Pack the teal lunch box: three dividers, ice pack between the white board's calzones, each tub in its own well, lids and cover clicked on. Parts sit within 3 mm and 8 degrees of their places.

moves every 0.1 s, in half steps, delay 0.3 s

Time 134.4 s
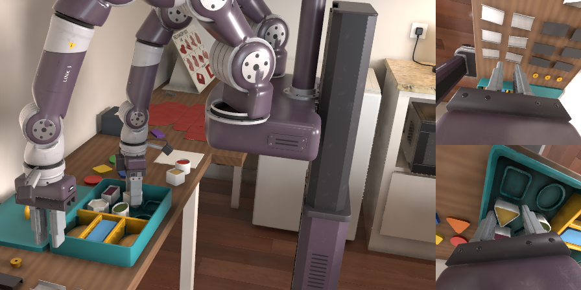C522 R454659551500600500531500405057e474535561 L429634454501600500402501521024e457513467

R550466608500492498500
R555488621500492498500
R557500623502490498500
R557502623502490498500e515492584
R559502621502490498500
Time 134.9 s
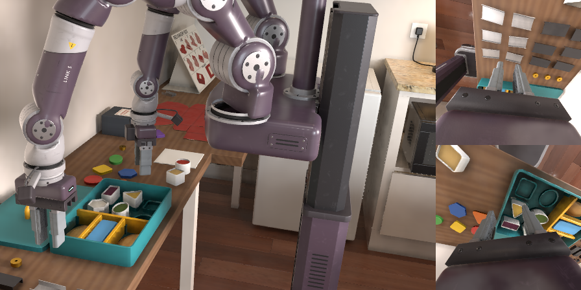C522 R459642564500600499534500406057e480518571 L430634454501600500402501521024e457513467

R559506623502490500500
R557512619500490500500
R548518608500492498500
R533524584502494498500
R522530553502496498500
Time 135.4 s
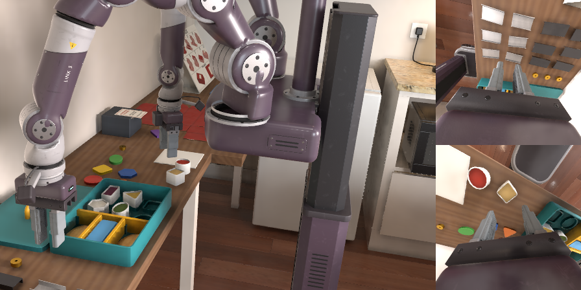C522 R474643595500600500542500409057e482516594 L430633454501600500402501521024e458514467

R511528527
R503520510
R500510504
R500504502
hold
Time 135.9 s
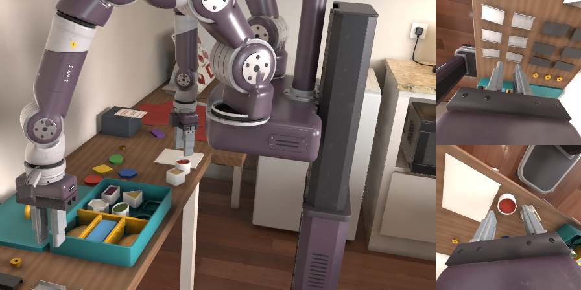C522 R482650612501600498547498412057e487523611 L430633454501600500402501521024e458514467

hold
R502500500
hold
hold
R502500500500500502503
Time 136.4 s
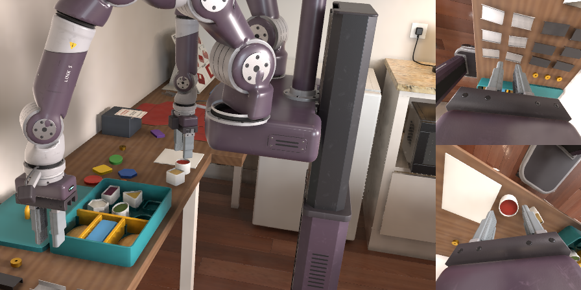C522 R482652613501600499547499412057e488525610 L430633454501600500402501521024e458514467

R502508500
R504520500502502500500
R502534500
R502540498500502502500
R502534500
R500522502
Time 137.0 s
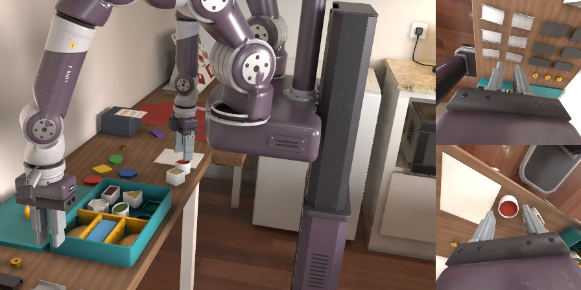C522 R482654613501600500546499411060e490527609 L430633454501600500402501521024e458514467

R502510500
R502504500
hold
hold
hold
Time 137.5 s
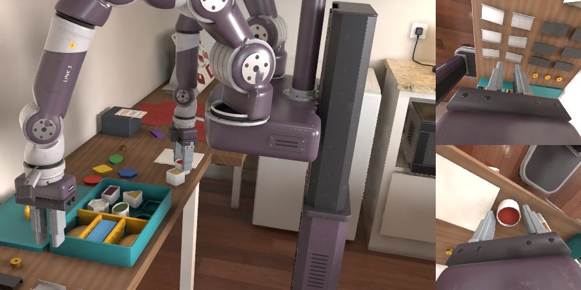C522 R482662613500600500546500411060e489535609 L429634454501600500402501521024e458514467

R502500500500500500460
R502500500500500500460
R502498500500500500460
R502498500500500500490
R502490500500500500490
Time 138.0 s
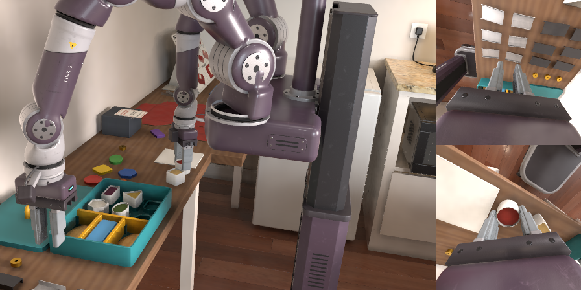C522 R482662613500600500546500411046e489535609 L430633454501600500402501521024e458514467

R502472500500500500490
R502444500
R502412500
R495408471500504500500
R484430424500508500500
R476460387498510500500e467460412 Le502500500
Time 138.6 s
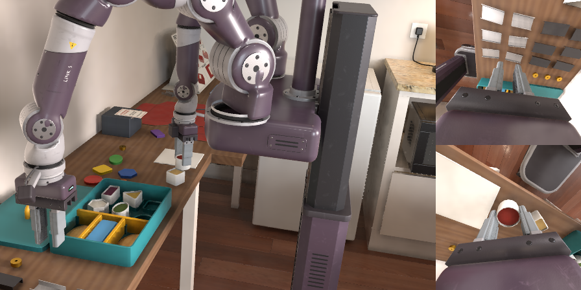C522 R482656613500600500546500411047e490529609 L430634454501600500402501521024e458514467

R474482370498512500500e450480406
R476498367498514500500e435492400 Le502500500
R476504367498514500500
R476502369500516500500
R470498366500516500500
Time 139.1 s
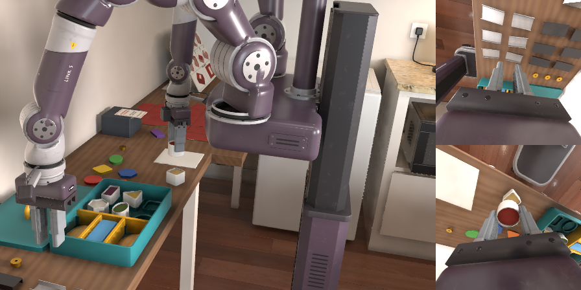C522 R476640593500600501539500408047e490514592 L430633454501600500402501521024e458514468

R469496366500516502500
R469498366500514502500
R474504370498514500500
R477512379496512500500
R480522403496508500500
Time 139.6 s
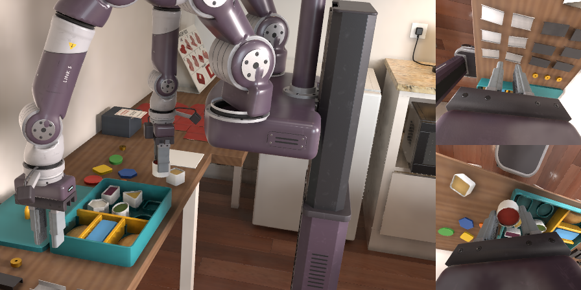C522 R469641559501600501526501403047e481515564 L429634454501600500402501521024e458514468

R487532438498506500500
R496532467
R499522488
R502512498498500502500
hold
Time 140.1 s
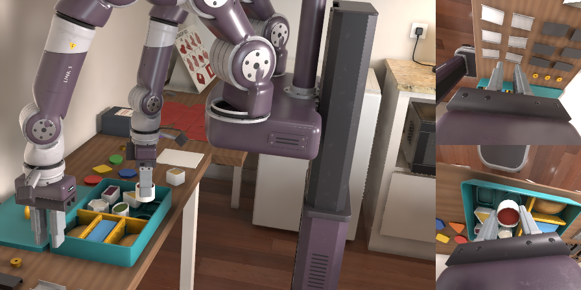C522 R463646532501600501516501401047e482523547 L429634454501600500402501521024e458514468

R502502500
hold
hold
R502498502
hold
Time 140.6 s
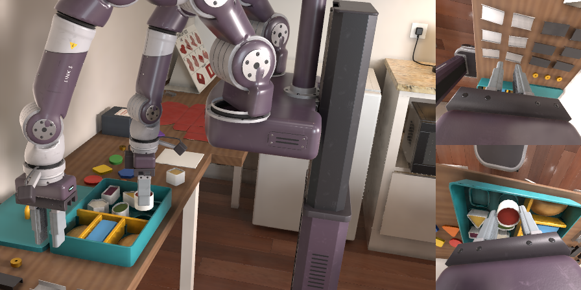C522 R463650530500600500516500401047e482526546 L430634454501600500402501521024e458514468

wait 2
R502508502
R504518502
R504530504
R502534502
R502532502
R502524500
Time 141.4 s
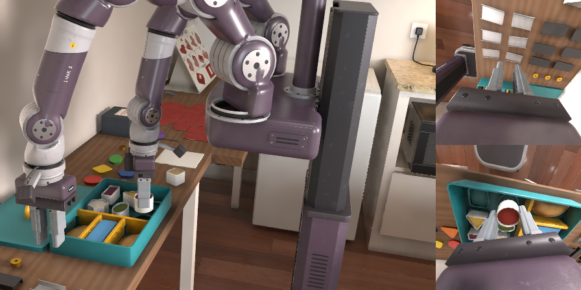C522 R463652530501600501516500401047e481528546 L430634454501600500402501521024e458514468

R502518500
R502514500
R502510502
R502508502
R502504502
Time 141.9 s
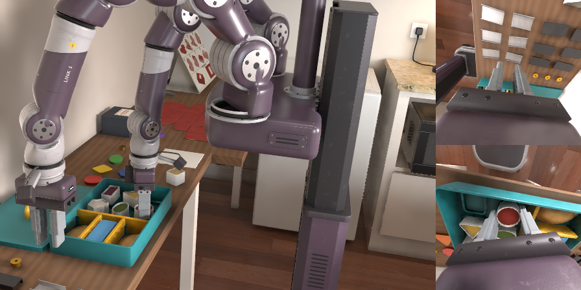C522 R463660531501600500516500401047e480535544 L430634454501600500402501521024e458514468

hold
hold
R502500502500500500511
hold
hold
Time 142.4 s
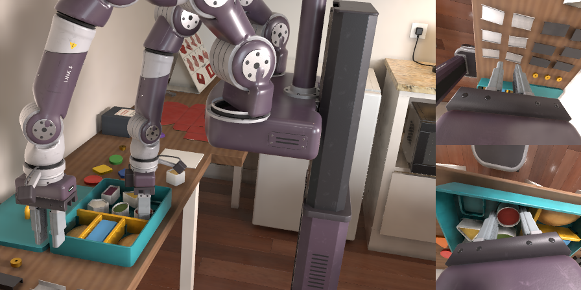C522 R463662531500600500516500401047e479537544 L430634454501600500402501521024e458514468

hold
R502486500
R502466500
R504436504
R504404515500496500500
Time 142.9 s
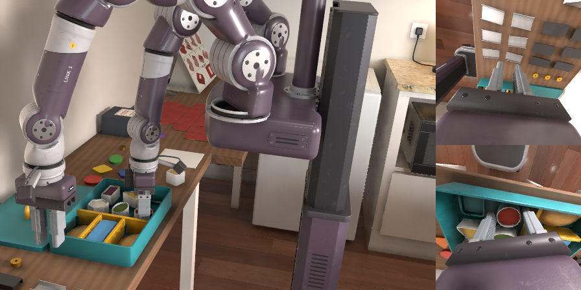C522 R463662531501600500516500401058e479537544 L430634454501600500402501521024e458514468

R513406548500484500500
R524440595500470500500
R534476632502460498500
R536496647502452498500
R536506649502446498500e493494598 Le498500500
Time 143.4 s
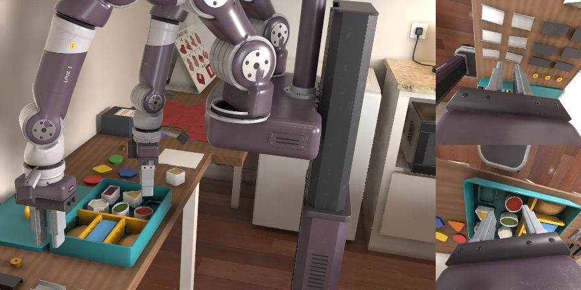C522 R464643537500600499523500403058e483521549 L430634454501600500402501521024e458514468

R536508649502446498500
R539512643502448500500
R535518635500454498500
R526526612502464500500
R516534574504476500500
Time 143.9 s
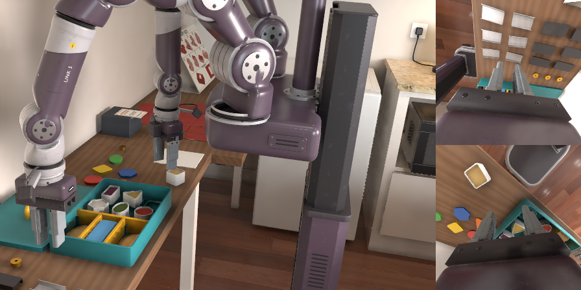C522 R473643574500600500563499422058e479515573 L430634454501600500402501521024e458514468

R506534539504486500500
R502524514
R500512504
R500504502
hold
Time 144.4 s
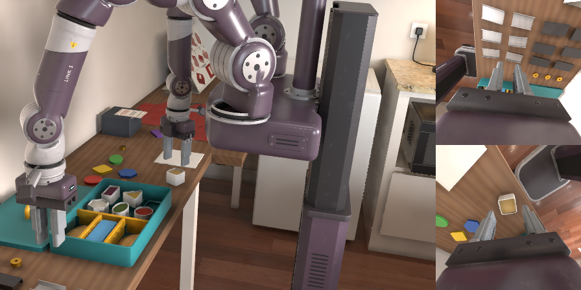C522 R478651594501600499580499440058e485523594 L430633454501600500402501521024e458514468

hold
hold
R500500500
hold
hold
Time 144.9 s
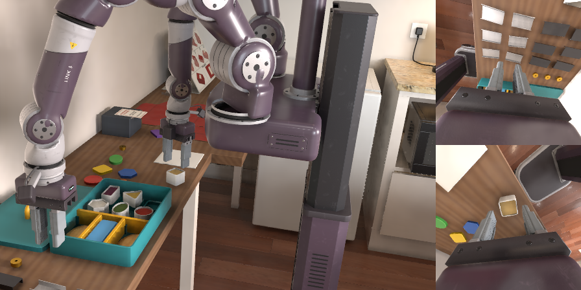C522 R478652594501600500580499440058e486525593 L430633454501600500402501521024e458514468

hold
R504510502500500500496
R504522500
R504534500
R500540500
R502532500
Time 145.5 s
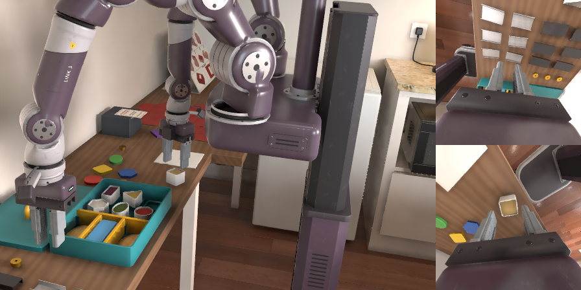C522 R478653594501600500580499440054e486526593 L430633454501600500402501521024e458514468

R502520500
R502510502
R502506502
hold
hold
